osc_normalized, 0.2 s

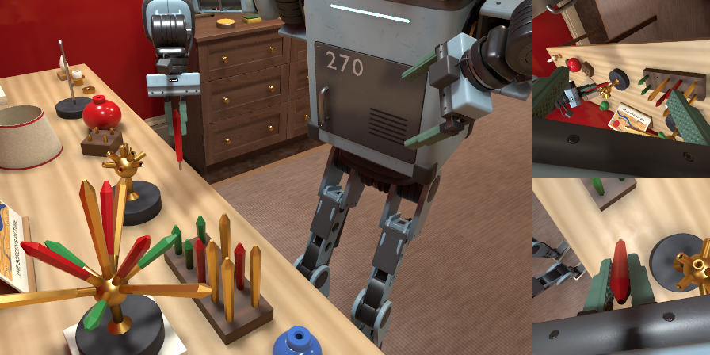R 374 -289 230, 25 30 -92, 82 -57 4, 17. L 276 187 401, -14 -69 -71, 64 48 -59, 110. Base. Camera 921 436 697, -64 -54 -55, -66 75 2

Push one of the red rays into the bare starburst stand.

[0.000, -0.259, 0.088, 0.095, -0.052, -0.100, 1.00, 0.000, 0.000, 0.000, 0.000, 0.000, 0.000, -1.00, 0.000, 0.000, 0.000]
